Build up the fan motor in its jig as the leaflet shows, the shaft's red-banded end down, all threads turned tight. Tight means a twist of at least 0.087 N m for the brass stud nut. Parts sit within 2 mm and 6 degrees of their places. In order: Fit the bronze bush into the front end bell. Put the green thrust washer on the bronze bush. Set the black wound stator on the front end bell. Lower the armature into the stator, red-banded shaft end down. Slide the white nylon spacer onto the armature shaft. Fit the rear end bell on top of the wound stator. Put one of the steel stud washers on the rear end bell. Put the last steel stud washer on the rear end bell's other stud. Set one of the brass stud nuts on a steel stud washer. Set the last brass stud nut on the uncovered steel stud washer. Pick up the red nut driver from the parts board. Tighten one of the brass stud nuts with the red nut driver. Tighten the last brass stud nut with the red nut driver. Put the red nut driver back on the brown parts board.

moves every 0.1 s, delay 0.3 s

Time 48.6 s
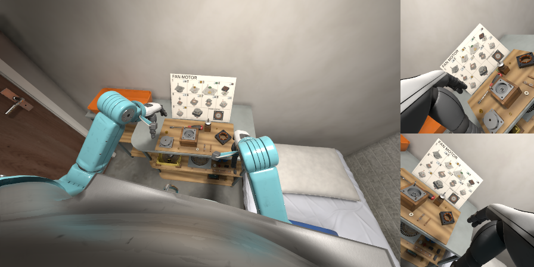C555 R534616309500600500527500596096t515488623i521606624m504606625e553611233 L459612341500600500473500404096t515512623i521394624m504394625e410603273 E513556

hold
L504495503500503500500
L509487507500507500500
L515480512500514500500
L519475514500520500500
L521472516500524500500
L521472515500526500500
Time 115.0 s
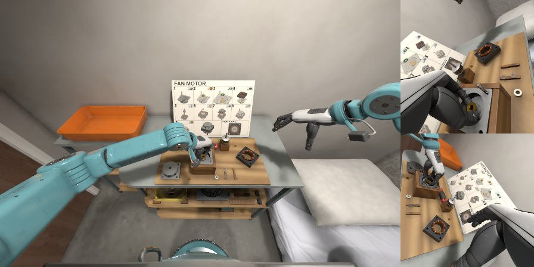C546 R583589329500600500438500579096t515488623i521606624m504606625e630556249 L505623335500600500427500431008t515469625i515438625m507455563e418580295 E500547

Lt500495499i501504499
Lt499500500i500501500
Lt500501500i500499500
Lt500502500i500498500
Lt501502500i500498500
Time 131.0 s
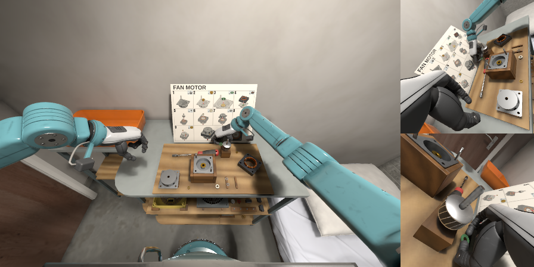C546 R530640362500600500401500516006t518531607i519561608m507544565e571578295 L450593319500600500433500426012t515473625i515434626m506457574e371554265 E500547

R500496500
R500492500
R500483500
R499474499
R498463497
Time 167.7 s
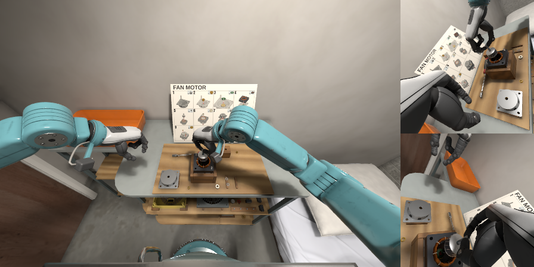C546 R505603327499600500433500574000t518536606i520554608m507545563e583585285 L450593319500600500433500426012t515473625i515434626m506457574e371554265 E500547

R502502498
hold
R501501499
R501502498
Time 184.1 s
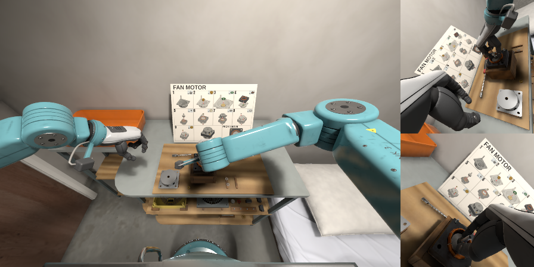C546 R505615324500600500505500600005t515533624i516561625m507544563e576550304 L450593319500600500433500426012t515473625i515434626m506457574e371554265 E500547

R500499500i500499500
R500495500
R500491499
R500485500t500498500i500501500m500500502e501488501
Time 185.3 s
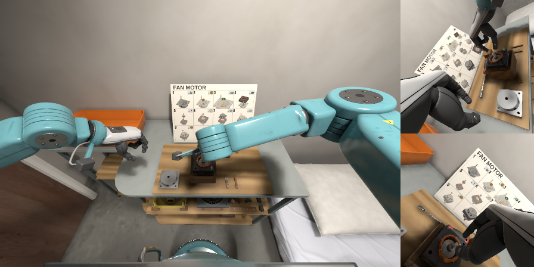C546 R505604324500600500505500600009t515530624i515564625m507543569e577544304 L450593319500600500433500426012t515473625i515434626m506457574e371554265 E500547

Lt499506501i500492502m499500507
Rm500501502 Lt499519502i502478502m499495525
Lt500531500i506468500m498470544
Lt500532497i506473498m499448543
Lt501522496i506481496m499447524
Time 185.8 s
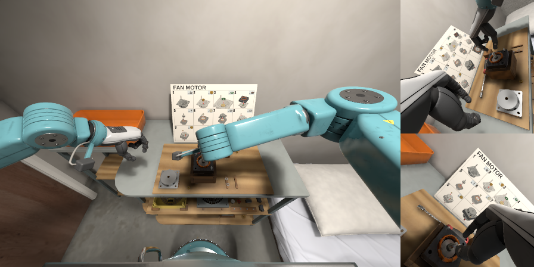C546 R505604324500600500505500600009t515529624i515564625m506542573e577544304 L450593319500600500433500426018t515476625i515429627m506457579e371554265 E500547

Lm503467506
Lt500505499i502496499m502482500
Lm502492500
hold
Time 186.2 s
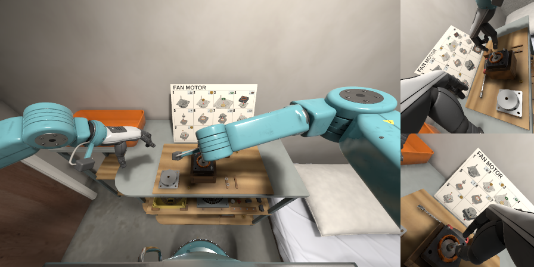C546 R505604324500600500505500600009t515529624i515564625m507543574e577544304 L450593319500600500433500426093t515509624i522398625m504405626e371554265 E500547

hold
R513497499500497500500 L504504500t500490502i500507501m500505500
R527495497500493500500 L509510499500501500500t500488502m500511500
R541492495500487500500e553487483 L517522498500502500500t500492501i500506501
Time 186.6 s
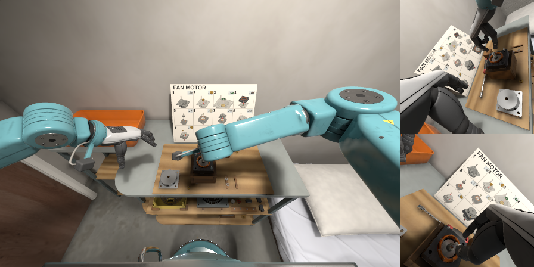C546 R505604324500600500505500600009t515529624i515564625m507543574e577544304 L450593319500600500433500426096t515513623i523395624m506394626e371554265 E500547

R549491494500482500500e565485472 L523533497500503500500t500496500i500504500m500504500
R552491494499479500500e571487460 L526541497500504500500t501500500i500501500
R552491493499478500500e569490450 L527543497500505500500t500495501i500503500m500501500
R552490493499477500500e563492442 L525540496500504500500t500499500
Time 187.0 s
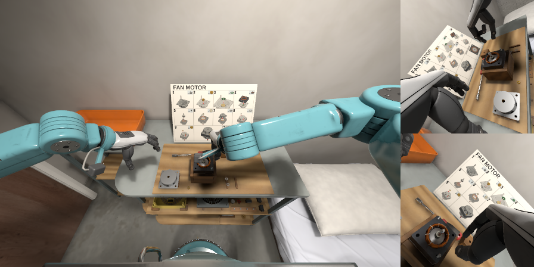C546 R518601322500600501491499600009t515529624i515564625m507543574e589541300 L455600318500600500432500427084t515502625i523402626m506404626e372557267 E500547

R552490494500477500500e554493437 L521534497501503500500t500498500i500501500
R550490494500479500500e543495438 L513526498501502500500t500495500i500502500m500503500
R546491494500483500500e532498444 L506518499t500502500i500499500m500500499
R538493496500488500500 L502510500t500498500i500502500m500502500
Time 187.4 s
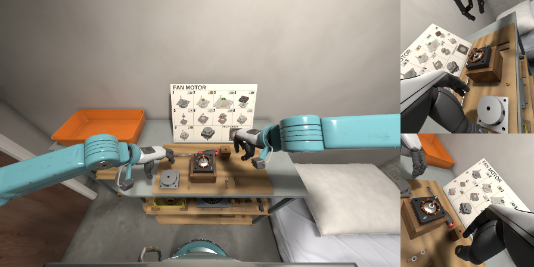C546 R540597318500600500459500591009t515529624i515564625m507543574e617537279 L465617316500600500427500431079t515499625i523405626m506405626e379569272 E500547

R528495497500492500500 Lt500503499i501500500m500499500
R516497498500495499500
R506499500500498499500
hold
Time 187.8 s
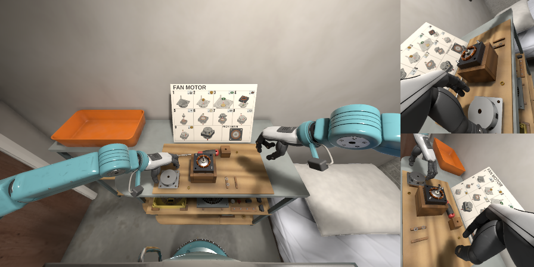C546 R557594316499600500440499580009t515529624i515564625m507543574e630536255 L468623316500600500426500432077t515498625i523406626m506406625e382574272 E500547

L500500500t500501500
L500501500
L500508499
L500515499
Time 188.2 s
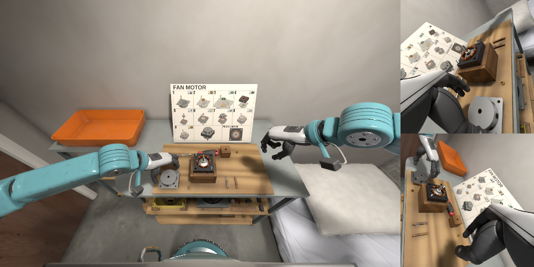C546 R560593315499600500438499579009t515529624i515564625m507543574e632536251 L468623316500600500426500432079t515500624i524406626m506406625e382574272 E500547

L501517499
L501515500
L500512500
L500508500
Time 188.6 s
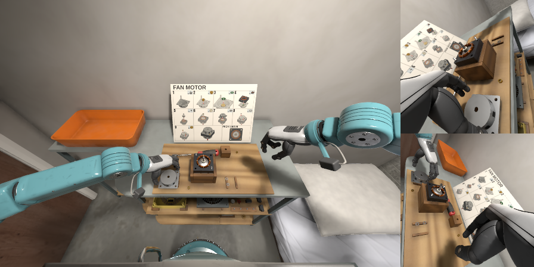C546 R560593315500600500438500579009t515529624i515564625m507543574e632536251 L468627316500600500427500432080t515501624i524406626m506406625e383575272 E500547

L500505500
hold
L500501500
hold
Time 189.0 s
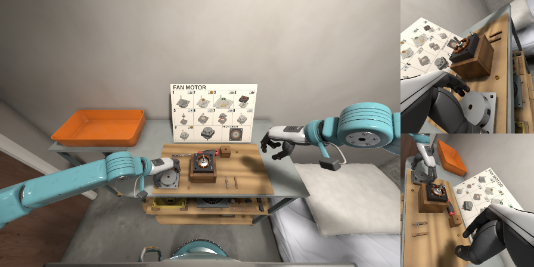C546 R560593315500600500438500579009t515529624i515564625m507543574e632536251 L468632316500600500426500432080t515501624i524406626m506406625e384577271 E500547

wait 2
Lt500494500i500503500m500505500
hold
Lt500494500i500503500m500505500
Lt500495500i500504500m500505500
Lt500495500m500505500
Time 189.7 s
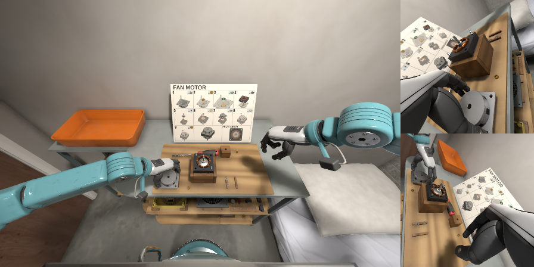C546 R560593315500600500438500579009t515529624i515564625m507543574e632536251 L468632316500600500426500432078t515500624i524407626m506406625e384577270 E500547

Lt500495500i500504500m500505500
Lt500495500i500504500m500505500
Lt499500500m501500500
Lt500501500i500504500
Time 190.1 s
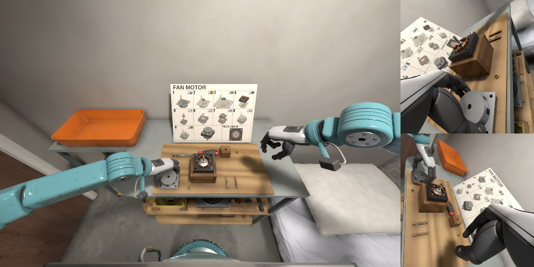C546 R560593315500600500438500579009t515529624i515564625m507543574e632536251 L468632316500600500426500432064t515492624i524412626m506414625e384577270 E500547

Lt500499500i500499500m500501500
Lt501488500i499503500m499506499
Lt501477498i499508499m499511498
Lt502472496i499513499m500514497
hold
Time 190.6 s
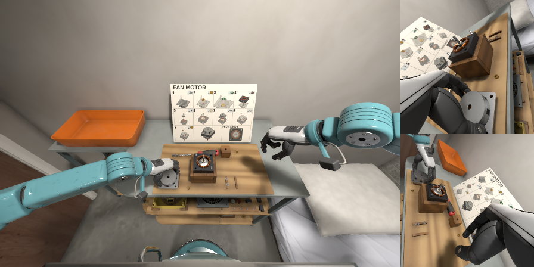C546 R560593315500600500438500579009t515529624i515564625m507543574e632536251 L468632316500600500426500432063t515493624i524415626m507414626e384577270 E500547

Lt501473495i499514499m500515497
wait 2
L500494500
L500486500
L500476500
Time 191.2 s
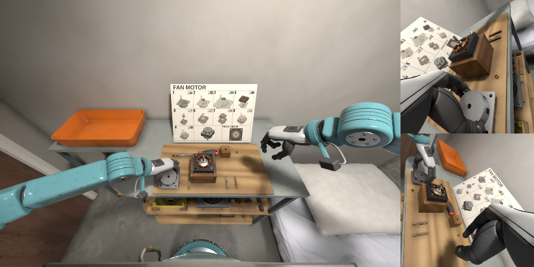C546 R560593315500600500438500579009t515529624i515564625m507543574e632536251 L468632316500600500426500432058t515489624i524415625m506415625e384577270 E500547

L502468501
L506459502
L512453503
L520455505
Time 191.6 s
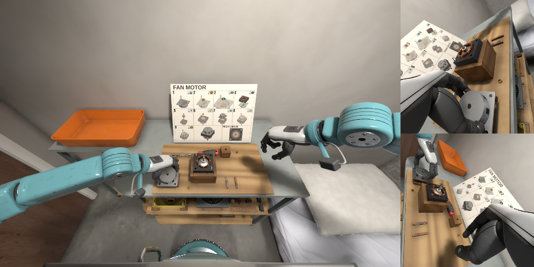C546 R560593315500600500438500579009t515529624i515564625m507543574e632536251 L468625316500600501427500432058t515489624i524416625m506415625e383576271 E500547

L529462507e525493534
R500500500 L539474510
L545487512
L549496513500501500500
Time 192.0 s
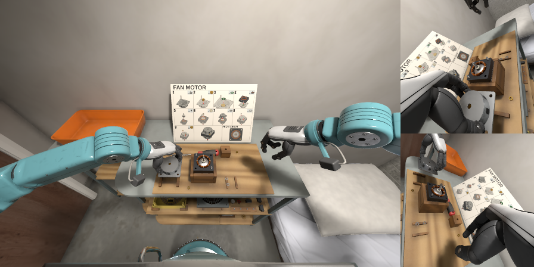C546 R560593315500600500438500579009t515529624i515564625m507543574e632536251 L475607317500600501427501432058t515489624i524416625m506415625e386571279 E500547

L548499513
L541502511
L532504508
L518507505
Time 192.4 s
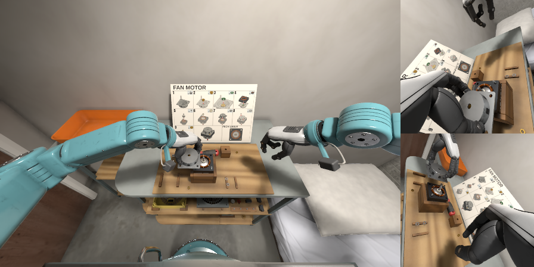C546 R560594315500600500438500579009t515529624i515564625m507543574e631536251 L494602322500600500426500433058t515489624i524416625m506415625e404573293 E500547

L506510501
L500508500
hold
hold
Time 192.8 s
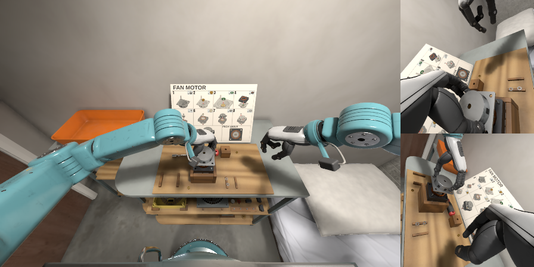C546 R560594315500600500438500579009t515529624i515564625m507543574e631536251 L505604324500600500426500433058t515489624i524416625m506415625e417575298 E500547

hold
L499500500
L498501500
L499503500
L500505500
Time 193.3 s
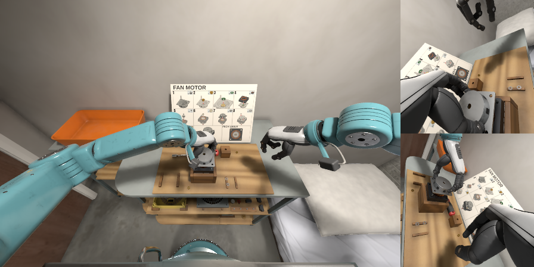C546 R560594315500600500438500579009t515529624i515564625m507543574e631536251 L505606324500600500426500433058t515489624i524416625m506415625e417576298 E500547

L500505500
L500504500
L500503500
L500503500
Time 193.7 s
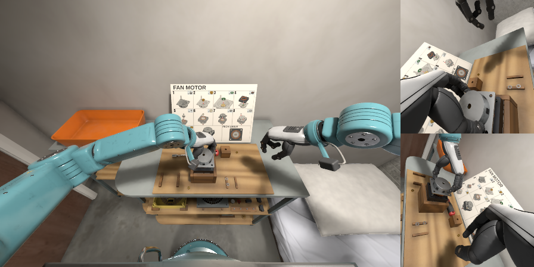C546 R560594315500600500438500579009t515529624i515564625m507543574e631536251 L505607324500600500426500433058t515489624i524416625m506415625e416576297 E500547

L500502500
L500502500
L500503500
L500503500
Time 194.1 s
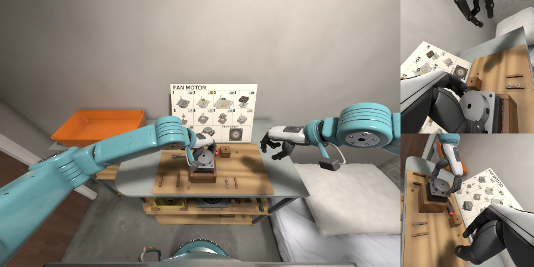C546 R560594315500600500438500579009t515529624i515564625m507543574e631536251 L505609324500600500426500433058t515489624i524416625m506415625e416577297 E500547

L500503500
L500503500
L500503500
L500504500
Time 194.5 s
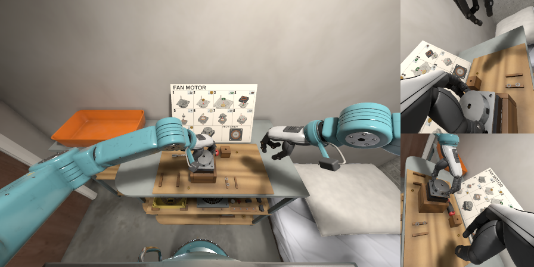C546 R560594315500600500438500579009t515529624i515564625m507543574e631536251 L505610324500600500426500433058t515489624i524416625m506415625e416578296 E500547

L500505500
L500506500
L499506500
L500499500
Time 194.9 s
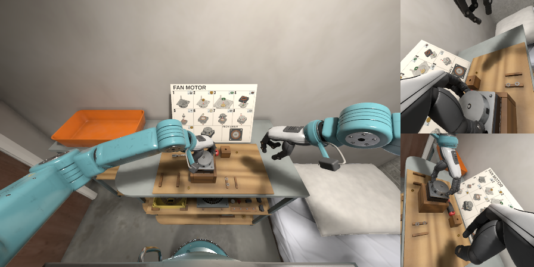C546 R560594315500600500438500579009t515529624i515564625m507543574e631536251 L505612324500600501426500433058t515489624i524416625m506415625e416578296 E500547

L499499500
hold
hold
hold
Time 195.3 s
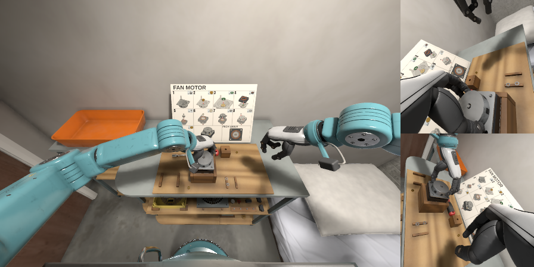C546 R560594315500600500438500579009t515529624i515564625m507543574e631536251 L505611324500600500426500433058t515489624i524416625m506415625e416578296 E500547

hold
L500495500
L500490499
L500487500
L500487500
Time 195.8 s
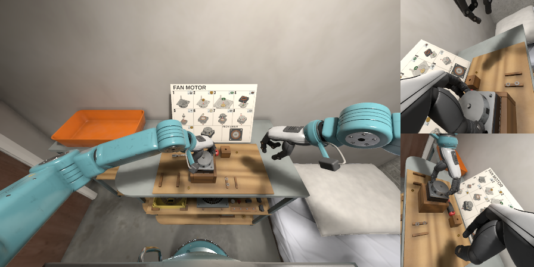C546 R560594315500600500438500579009t515529624i515564625m507543574e631536251 L505612324500600500426500433058t515489624i524416625m506415625e416578296 E500547

hold
L500497500
hold
hold
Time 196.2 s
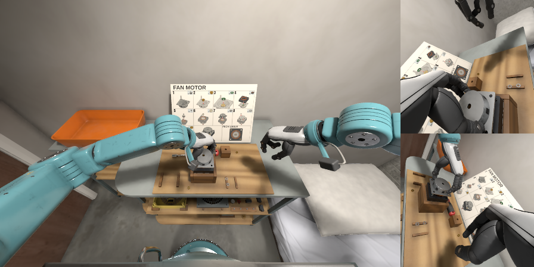C546 R560594315500600500438500579009t515529624i515564625m507543574e631536251 L505607324500600500426500433058t515489624i524416625m506415625e416577297 E500547

L501500500
L501502500499500500500
L500503500
L500503500
L500503500
L500503500
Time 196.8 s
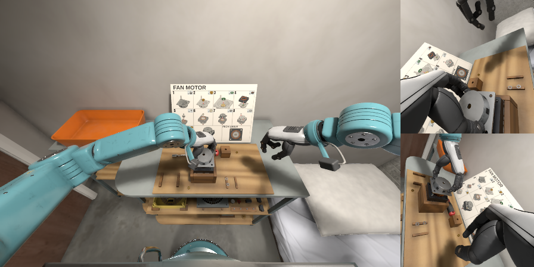C546 R560594315500600500438500579009t515529624i515564625m507543574e631536251 L505607324500600500426500433058t515489624i524416625m506415625e417576297 E500547

L500502500
L500502500
L500503500
L500503500
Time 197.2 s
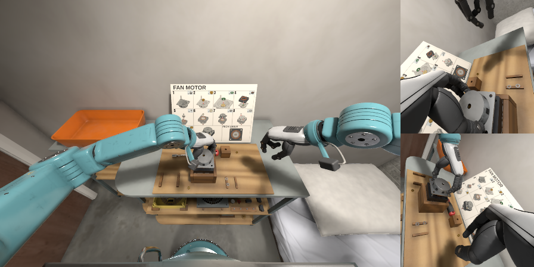C546 R560594315500600500438500579009t515529624i515564625m507543574e631536251 L505608324500600500426500433058t515489624i524416625m506415625e416577297 E500547

L500503500
L500503500
L500503500
L500502500
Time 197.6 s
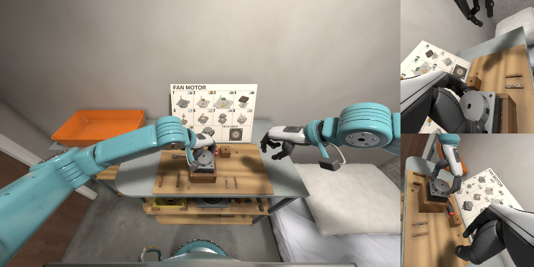C546 R560594315500600500438500579009t515529624i515564625m507543574e631536251 L505609324500600500426500433058t515489624i524416625m506415625e416578296 E500547

L500503499
L500505499
L500506500
L500505500
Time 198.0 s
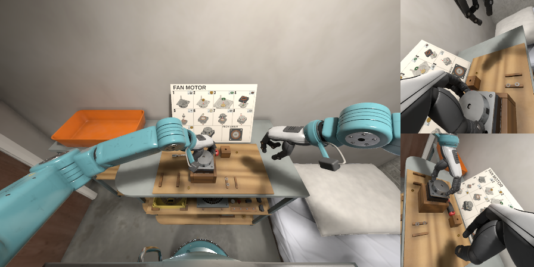C546 R560594315500600500438500579009t515529624i515564625m507543574e631536251 L505611324500600500426500433058t515489624i524416625m506415625e416578296 E500547

L500504500
hold
hold
hold
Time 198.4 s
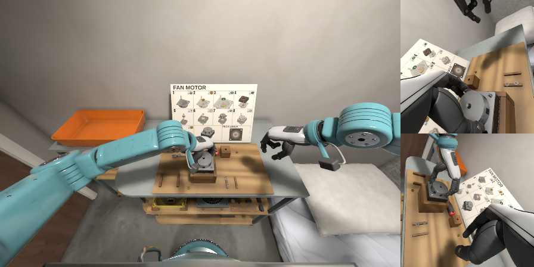C546 R560594315500600500438500579009t515529624i515564625m507543574e632536251 L505613324500600500426500433058t515489624i524416625m506415625e416579295 E500547

Lt500486499i499507500m500508499
Lt499500500i500501500m500501500
Lt500501500i500499500m500499500
Lt500501500i500498500m500498500
Lt501501500i500498500m500498500
Lt500502500i500497500m500497500
Lt500508500i500493500m500493500
Lt500507500i500495500m500495500
Lt500504500i500498500m500498500
hold
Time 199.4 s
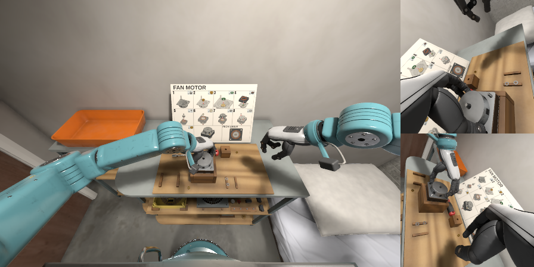C546 R560594315500600500438500579009t515529624i515564625m507543574e632536251 L505613324500600500426500433065t515492624i524413625m506412625e416579295 E500547

L500498500
L500495500
L500486500
L500475500
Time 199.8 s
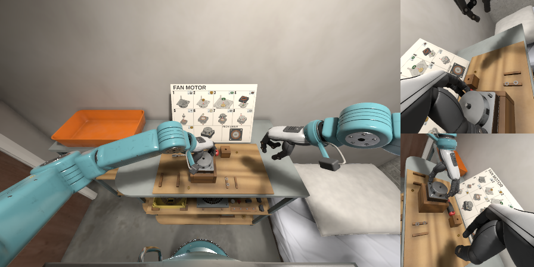C546 R560594315500600500438500579009t515529624i515564625m507543574e632536251 L505613324500600500426500433075t515498624i524408626m506408625e416579295 E500547

L500475500
L500486500
hold
hold
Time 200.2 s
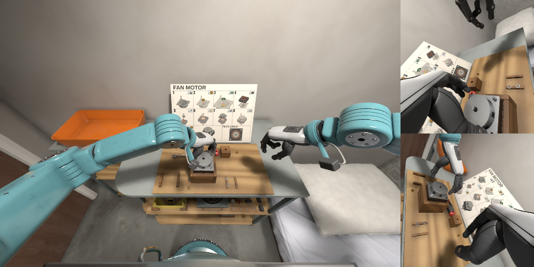C546 R560594315500600500438500579009t515529624i515564625m507543574e632536251 L505606324500600500426500433075t515498624i524408626m506408625e417577297 E500547

hold
Rt500499501i500502501
Rt499490502i499512502
Rt499476502i499526501
Rt501466500i500534498
Rt501468497i501529496
hold
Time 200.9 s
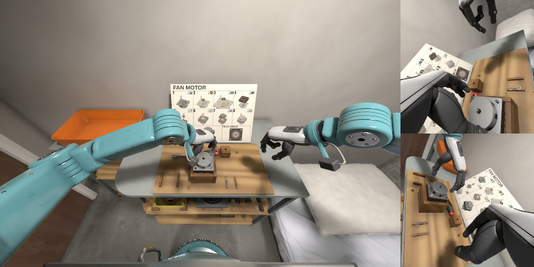C546 R560594315500600500438500579014t515527625i515568627m507543574e631536251 L505604324500600500426500433075t515498624i524408626m506408625e417575298 E500547

hold
hold
hold
hold
